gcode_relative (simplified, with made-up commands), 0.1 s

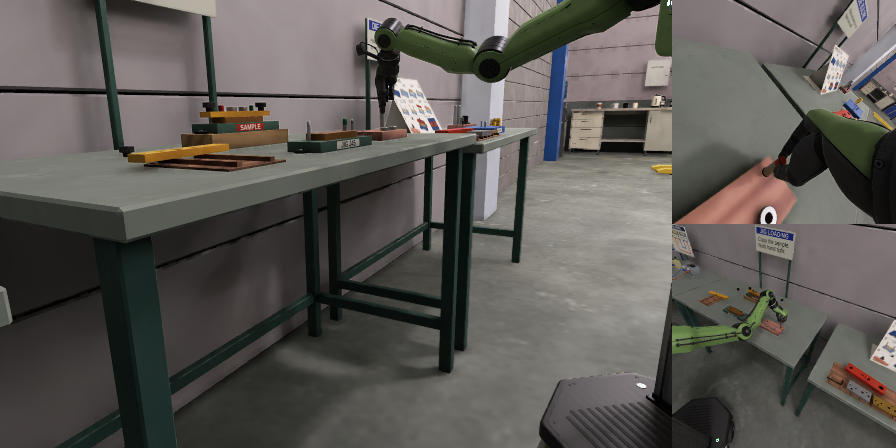R 472 -677 945, 0 1 -100, -20 -98 -1, 1, tips 15 34 124, 16 57 126, 7 44 69, -10 40 61. Base. Camera 827 725 944, -14 -96 -24, -99 15 -2

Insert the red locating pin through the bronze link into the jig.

G91 G1 X4.4 Y5.3 Z13.9 A0.1 B-0.1 C2.1 S0.0
M100 (thumb) 0.3 2.7 -0.9
M100 (index) 0.1 -2.0 -1.1
